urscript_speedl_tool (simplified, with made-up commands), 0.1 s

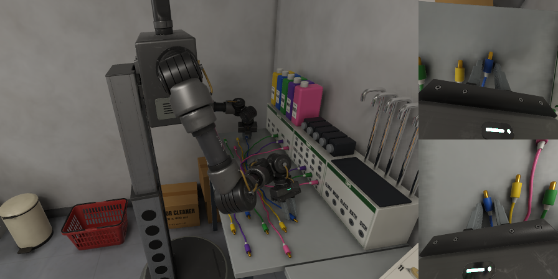R 275 728 731, 20 91 -37, -88 0 -48, 26. L 193 729 1399, 3 91 42, 100 0 -7, 26. Base. Camera 745, -3 46 89, 100 6 0

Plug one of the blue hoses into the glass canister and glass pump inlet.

right: speedl(in_tool([-0.002, 0.003, 0.004, 0.01, 0.00, -0.04]), a=5)
right: rq_move(254)
left: speedl(in_tool([0.000, 0.000, 0.000, 0.00, 0.00, 0.00]), a=5)
left: rq_move(255)
set_base([0.000, 0.000, 0.00])
